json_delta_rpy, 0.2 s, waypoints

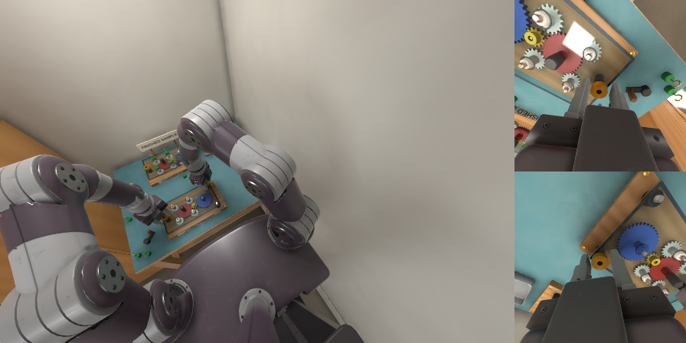R 441 -34 63, 0 -1 -100, -77 64 0, 36. L 385 178 63, 0 -1 -100, -45 90 0, 36. Base. Camera 1 -36 770, 44 -28 -85, -54 -84 0

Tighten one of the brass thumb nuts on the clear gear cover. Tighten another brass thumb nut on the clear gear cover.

{"right": {"position": {"x": -0.3, "y": 0.2, "z": 0.0}, "rotation": {"roll": 0.0, "pitch": 0.1, "yaw": 28.5}}, "left": {"position": {"x": 0.3, "y": -0.3, "z": 0.1}, "rotation": {"roll": 0.0, "pitch": 0.1, "yaw": 28.5}}, "base": {"forward": 0.2, "left": 0.0, "turn_left": 0.0}}
